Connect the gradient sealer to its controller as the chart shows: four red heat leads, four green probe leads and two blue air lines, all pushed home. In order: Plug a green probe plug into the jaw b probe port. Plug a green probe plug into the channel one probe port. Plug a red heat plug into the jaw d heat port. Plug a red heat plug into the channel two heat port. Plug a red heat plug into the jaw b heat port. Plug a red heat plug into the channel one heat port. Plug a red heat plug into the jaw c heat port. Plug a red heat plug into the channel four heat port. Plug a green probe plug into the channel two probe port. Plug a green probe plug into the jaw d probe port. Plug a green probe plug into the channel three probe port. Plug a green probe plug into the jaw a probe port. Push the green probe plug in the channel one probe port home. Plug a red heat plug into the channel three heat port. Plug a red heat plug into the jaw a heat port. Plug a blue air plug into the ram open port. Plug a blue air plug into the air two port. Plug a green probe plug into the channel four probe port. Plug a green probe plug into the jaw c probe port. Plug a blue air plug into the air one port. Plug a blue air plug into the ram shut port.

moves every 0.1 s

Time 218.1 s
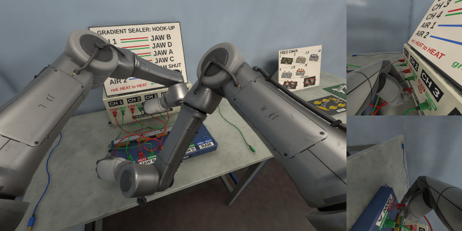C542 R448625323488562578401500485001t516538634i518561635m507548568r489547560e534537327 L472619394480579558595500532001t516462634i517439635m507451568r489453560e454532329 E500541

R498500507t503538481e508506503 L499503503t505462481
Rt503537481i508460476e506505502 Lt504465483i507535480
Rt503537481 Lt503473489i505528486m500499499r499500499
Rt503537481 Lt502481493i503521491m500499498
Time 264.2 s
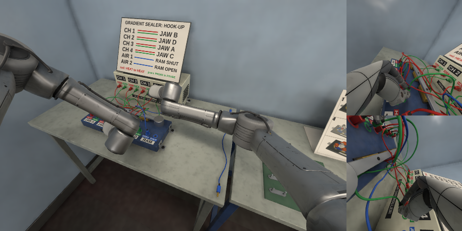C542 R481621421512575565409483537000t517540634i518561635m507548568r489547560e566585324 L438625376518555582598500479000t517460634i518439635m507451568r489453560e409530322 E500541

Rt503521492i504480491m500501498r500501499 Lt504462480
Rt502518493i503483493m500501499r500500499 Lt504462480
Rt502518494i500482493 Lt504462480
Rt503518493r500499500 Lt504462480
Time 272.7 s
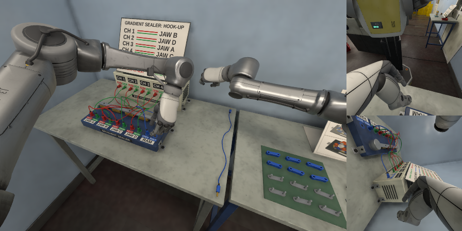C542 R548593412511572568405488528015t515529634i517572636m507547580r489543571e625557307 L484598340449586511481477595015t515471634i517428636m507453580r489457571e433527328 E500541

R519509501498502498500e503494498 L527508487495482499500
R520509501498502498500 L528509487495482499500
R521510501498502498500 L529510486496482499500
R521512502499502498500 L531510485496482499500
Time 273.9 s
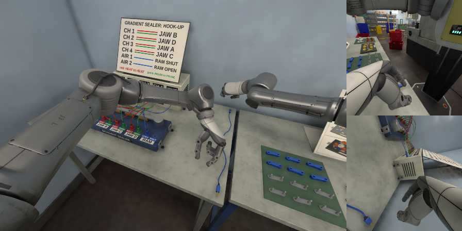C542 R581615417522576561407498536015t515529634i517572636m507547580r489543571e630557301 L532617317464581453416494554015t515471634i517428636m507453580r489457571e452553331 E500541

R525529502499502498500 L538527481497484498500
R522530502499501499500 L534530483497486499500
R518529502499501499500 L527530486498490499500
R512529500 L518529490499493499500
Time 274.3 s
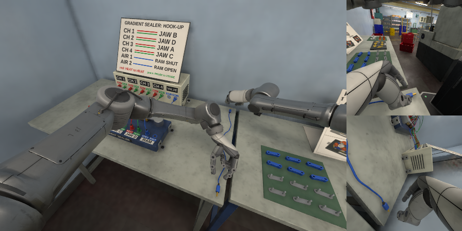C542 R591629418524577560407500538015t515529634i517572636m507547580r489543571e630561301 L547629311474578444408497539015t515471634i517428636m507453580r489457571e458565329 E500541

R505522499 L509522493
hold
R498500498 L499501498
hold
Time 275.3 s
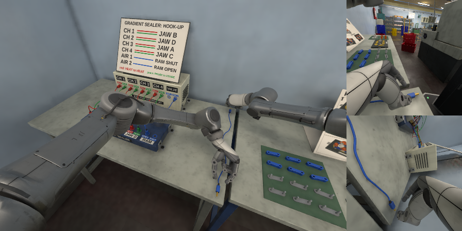C542 R591633418524577560407500538015t515529634i517572636m507547580r489543571e629564301 L548634310475579444407497537015t515471634i517428636m507453580r489457571e460569328 E500541

hold
R499500498 L498500498
R498506499 L496506493500499500500
R496513500500501500500 L494513488
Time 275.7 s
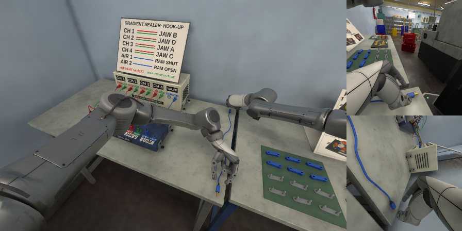C542 R591635418524577560407500538015t515529634i517572636m507547580r489543571e628565302 L547635309475579443407497537015t515471634i517428636m507453580r489457571e459570328 E500541

R496515500 L494515490501499499500
R498514499 L496514494
R499511498500501499500 L498511497500499500500
R498507498 L499507498
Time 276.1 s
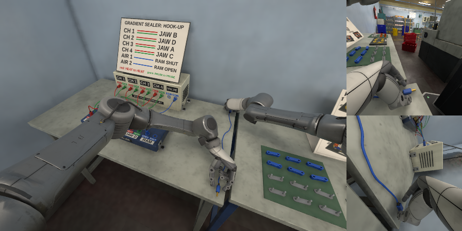C542 R591641419525577559408500539015t515529634i517572636m507547580r489543571e627570302 L546641306477579444407498536015t515471634i517428636m507453580r489457571e457573327 E500541

R499503498 L499503499
hold
hold
R500499497t500501500i500497499 Lt500498500i499503500
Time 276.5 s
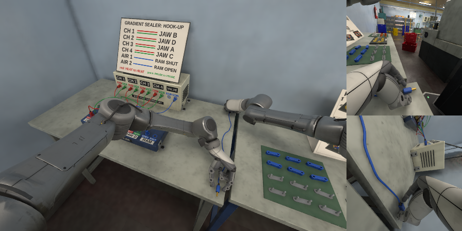C542 R591642419526577559408500539015t515529634i516572636m507547580r489543571e626571302 L546642306477579443406497535014t515471634i517428636m507453580r489457571e457574327 E500541

R501499496t501505500i500494499 Lt501495500i500506500
Ri500494500 Li500506500
Rt501504500 Lt501495500i501507500
Rt501504500i501496500 Lt501496500i501507500
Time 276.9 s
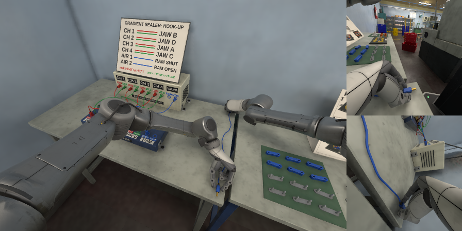C542 R591642418526577559408500539007t516534634i516567636m507547580r489543571e627571302 L546642306477579443406497535005t516466634i517435636m507453580r489457571e457574327 E500541

Ri501494500 Lt501496500i501507500
Rt501504500i501494500 Lt501496500i501507499
R499498498t501504500i501494500 L499498499t500492498i501509497
R498492497t499500500i500497499 L498493500t502477491i504523489m500500497r500500497
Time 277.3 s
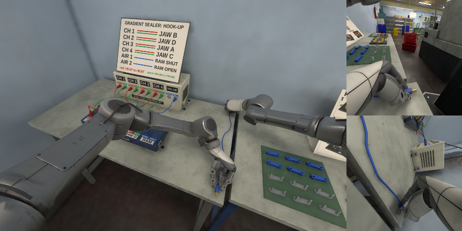C542 R591642418526577559408500539002t516537635i517563637m507547580r489543571e627571302 L546642306476579443406497535001t516464635i517439636m507453580r489457571e457574327 E500541

R495485497t501514495i503483493m500500499r500500499 L497487502501500499500t505463482i507535480
R489475497501500501500t503527489i505472487m500500496r500500497 L494480506t505460479i508538477m500500496r500500497
R483467497t502521492i503481492 L489475509502501499500t505460480i508539477m500500497r500500497
R477460498500499501500t502519493i503483493m500500497r500500497 L483472512504501499500t505461480m500500497r500500497
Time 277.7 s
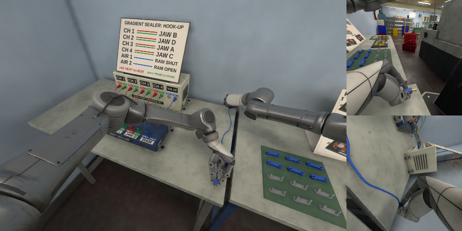C542 R586630418525576560408499539000t516537634i517561635m507547576r489543568e629568300 L543633310477581446407498536000t517462634i518440636m507453576r490457567e454568329 E500541

R472455499t502518493m500500497r500500497e497477507 L478473515505501498500t505461480m500500497r500500497
R469455500500500502500t502518494m500500497r500500497e494479510 L475475517505502498500t505461480m500500497r500500497
R467456502500500502500t502518494m500500497r500501497 L473476517506502498500t505462480m500500497r500499497
R466457502500499502500t502518494m500500497r500501497 L472477517507502498500t505462480i509540476m500500497r500499497
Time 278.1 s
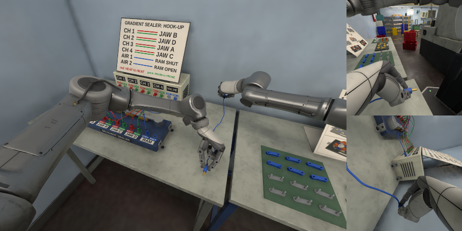C542 R573612419523577560408497539000t516538634i519561636m507547573r489544564e628559303 L532623317479586454407498538000t517461634i518439636m507453572r489456563e443558331 E500541

R465457502500499503500t502518494m500500497r500501497 L470479518508502498500t505462480m500500497
R464458503501499503500t502518494m500500497r500501497 L469480518508502497500t505462480m500500497r500499498
R463460503501499503500t502518494m500501497 L469481517508502497500t505462480i509540476m500499497
R462460503501500503500 L467482518510503497500t505462480r499498499
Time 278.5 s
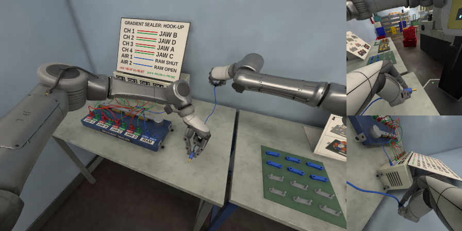C542 R558594420518577561408492538001t516538634i519561636m507548569r489545561e623553308 L519615326482593467408497540000t517461634i517439636m507452568r489455561e430548330 E500541

R462461503500500503500t502518494r500502499 L466483518511503497500t505462480
R462461503501499503500 L465484518511503496500t505462480
R461462503501499504500 L464484517512504496500t505462480
R461463503501499505500 L463485517514504495500t505462480
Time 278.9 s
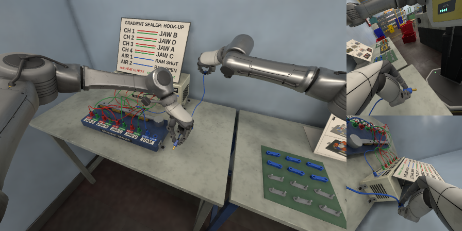C542 R541578422513578561408487537001t516538634i519561636m507548568r489547560e615547315 L504608335487598485410495544000t517461634i517439636m507452568r489453560e415541326 E500541

R461464502501499505500e475486515 L463486517515504495500t505462480
R462468502501499505500 L463488516516504495500t505462480
R465471501502499505500 L465489514517504495500t505462481
R470476501502499505500 L468492512517504495500t504462481
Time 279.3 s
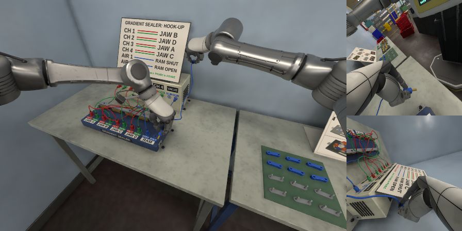C542 R525565424507578563409479535001t516538634i519561636m507548568r489547560e606542320 L489603344495599511412491547000t517461634i517439636m507452568r489453560e398536318 E500541

R473480500501499505500 L471493511517504494500t504462480
R478486500501499506500 L474495509517505494500t504462480
R480489499501499505500 L477497506516504495500t504462480
R480493497501499503500 L480499504516503494500t504462480
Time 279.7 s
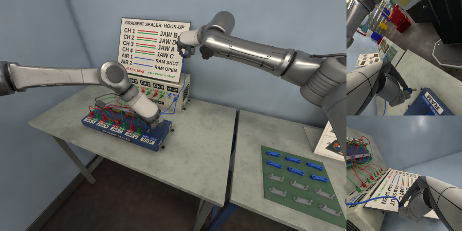C542 R516559424501578563410473534001t516538634i519561636m507548568r489547560e600541323 L480602348504594532414487549000t517461634i517439636m507452568r489453560e384535308 E500541

R478498496501500500500t504518493 L483501503516501492500t504462481
R472508493500501495500 L486504499515499490500t504462481
R467518489499501491500 L488508496513498489500t504462481
R468530486499501490500t505518494e472506510 L490513494512497488500t504462480
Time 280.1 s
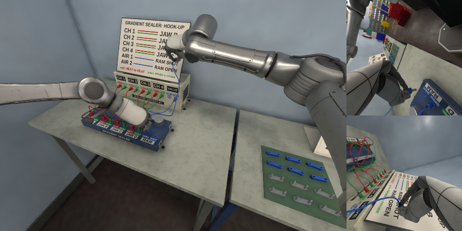C542 R503564421508578563408481535001t517538633i519561636m507548568r489547560e591542326 L473604350518582555411489545000t517461634i517439636m507452568r489453560e372540297 E500541

R472539485499501491500t505518494e476513508 L493517493511497489500t504462480
R478545485499501493500t505518494 L497517492509497491500t504462480
R483548486499501494500t505518494 L500518493508498493500t504462480
R487550487499501494500t505518494 L503519495507498494500t504462480
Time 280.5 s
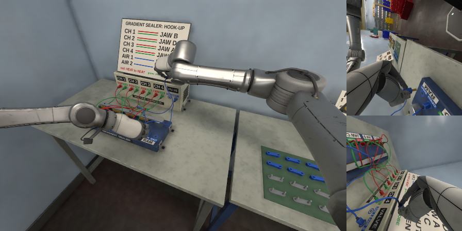C542 R494585416517577561407492537001t516538634i519561636m507548568r489547560e583551329 L472612348526571566409495541000t517461634i517439636m507452568r489453560e365549289 E500541

R489550489499501495500t506518494 L504519498506498494500t504462480
R492551491499501496500t506518494e487526501 L506519501505499495500t504462480
R495551494500500496500t506518494 L507518506505499496500t504462480
R498547499500500497500t506518493 L510516512504499496500t504462480
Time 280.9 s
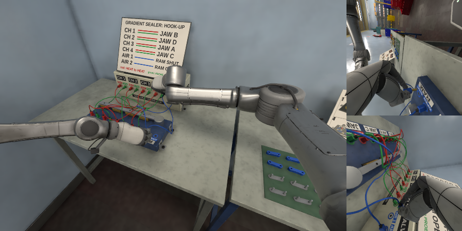C542 R490604413523577560407498538001t516538634i519561636m507548568r489547560e578562329 L474619349529564571408499539000t517461634i517439636m507452568r489453560e365558288 E500541

R502542504t506518493 L513514517503499497500t504462480
R504532508500500499500t506520493i501481492 L513511521t504462480
R506521510t507524490i502476489 L512506522t504462480
R505509506t507520493i503481492m500501499 L508503513501500500500t504462480
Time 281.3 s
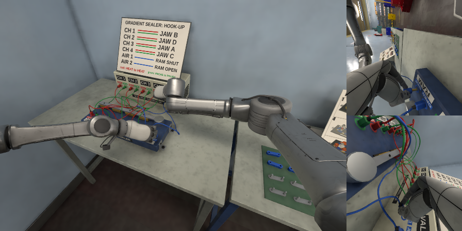C542 R492620417525576560407500538000t517538633i518561635m507548568r489547560e575571328 L479624359530562573408500538000t517461634i517439636m507452568r489453560e370568293 E500541

R503501501t507518494i503483494 Lt504462480
Rt507518494i501482493 Lt504462480
R500498498t507518494i500481492 Lt504462480
Rt507517494 Lt504462480i509540475
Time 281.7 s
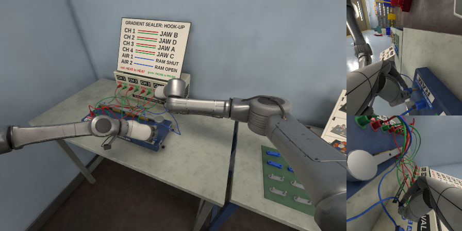C542 R492620417524576560407500538001t517539634i519562636m507549567r489547560e575571328 L479624360530561573407500538000t517461634i517439636m507452568r489453560e370569293 E500541

Rt507517494i501481492 L502499500t504462480
R502499499t507517494 Lt504462480
R503499500t507517494i503482493 Lt504462480
Rt507517494 Lt503462480
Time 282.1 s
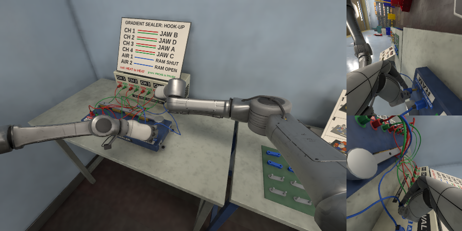C542 R492620417524576560407500538001t517538634i517562636m507549567r489547560e575571328 L480624360530561573407500538000t517461634i517439636m507452568r489453560e371569294 E500541

R502499499t507517494 Lt503462480
Rt507517494 Lt503462480
Rt507517494 Lt503462480
Rt507517494 L502499499500500499500t503462480
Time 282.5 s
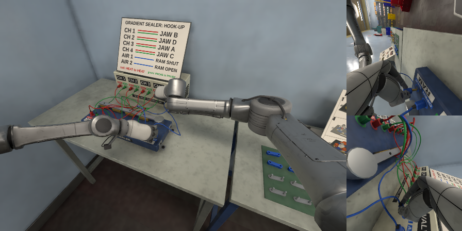C542 R492620417524576560407500538001t517538634i518562636m507549567r489547560e575571328 L480624360530561573407500538000t517461634i517440636m507452568r489453560e371569293 E500541

R502498501499501500500t507517494 L503500499500500496500t503462480
R503498504t507517494 L503501499499500494500t503462480
R503498505t507517494 L502503499499500495500t503462480
R503499504t507517494 L502504499t503462480
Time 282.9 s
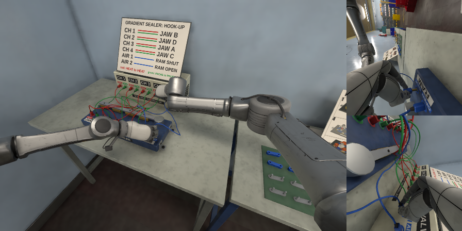C542 R493620420525577559408500538001t517538634i518562636m507549567r489547560e574570328 L480626360534560572408507538000t517461634i517440636m507452568r489453560e370578290 E500541

R504499504t507517494 L502505500t503462480
R504500504t507517494 L502504500501499500500t503462480
R504500504t507517494 L502505500t503462480
R504500505t507521491i503478490 L502506500t503462480
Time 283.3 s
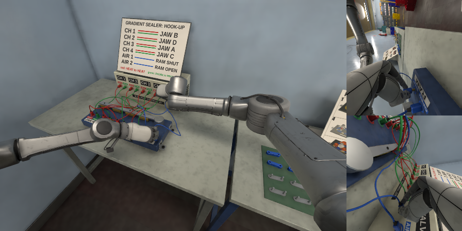C542 R494620422525577559408500538001t517539633i518562636m507549567r489547560e573570329 L481628361534560573408507537000t517462634i517440636m507452568r489453560e371580290 E500541

R504501506t508525490i504474488 L502507500t503462480
R504501506t508528487i504469484 L502507500t503462480
R504500507t509531485i503465480 L501508500t503462481
R506501508500500501500t509535482i506463478 L501509500t503462481
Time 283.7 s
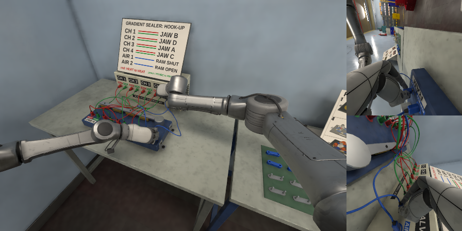C542 R494620424524577559408500538000t517539633i518561635m507549567r489547560e572570330 L481629361534559573408507537000t517462634i517440636m507452568r489453560e371582290 E500541

R508501509501500503500t510537480i508463478 L501510501499503501500t503462481
R509501510502500503500t510537480 L501510502499504501500t503462481
R506501508501500500500t510537480 L502509501499501500500t503462481
R505501508500501497500t505536481i508462477 L502508501499497500500t505462480i509540476
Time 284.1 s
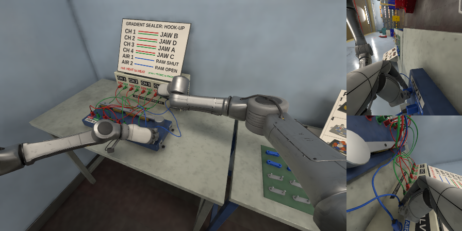C541 R495620425522577560407497538000t517539633i518561635m507549567r489547560e573571330 L481630362536559572409507540000t517462634i517440635m507452568r489453560e372585290 E500541

R505501508499501497500t504536481 L502508501t505462480
Rt505537481 Lt505462480
Rt505537481 Lt505462480
Rt505537481 Lt505462480
R506500506t505537481 L502507501t505462480
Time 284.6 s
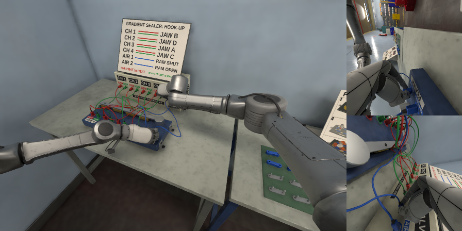C541 R495620425524577559407500538000t517539633i518560635m507549567r489547560e572570331 L481630362534559573408507538000t517462634i517440636m507452568r489453560e372584291 E500541

R504500502t505537481 L502503500t505462480
R502499498t505537481 L501499499t505462480
R502499497t505537481 L501498499t505462480
R502499497t505537481 L502497499t505462480
